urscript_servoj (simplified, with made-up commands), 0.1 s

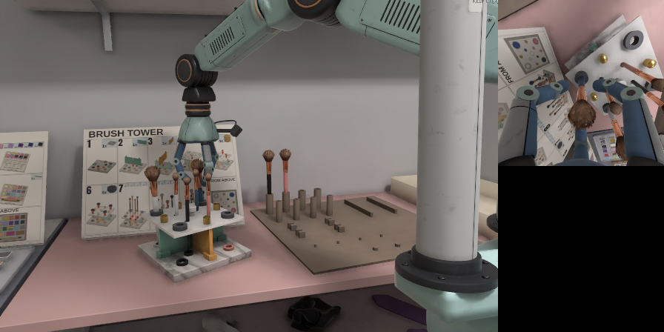R joints -37 54 57 -3 64 -98, 528 398 159, 0 1 -100, -72 69 1, 42, tips 0 -29 147, 25 14 146, -25 14 147. Torso joints 313. Base. Camera -365 461 369, 96 -20 -20, -21 -98 -2
servoj([-0.6384, 0.9511, 0.9984, -0.0471, 1.1146, -1.7183])
rq_move(179)
set_thumb([0.000, -0.029, 0.147])
set_index([0.025, 0.014, 0.146])
set_middle([-0.025, 0.014, 0.147])
set_torso([0.313])
set_base([0.000, 0.000, 0.0000])

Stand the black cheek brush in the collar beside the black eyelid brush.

servoj([-0.6392, 0.9374, 0.9953, -0.0468, 1.1311, -1.7184])
rq_move(178)
set_index([0.026, 0.015, 0.146])
set_middle([-0.026, 0.014, 0.147])
set_base([0.000, 0.000, -0.0001])
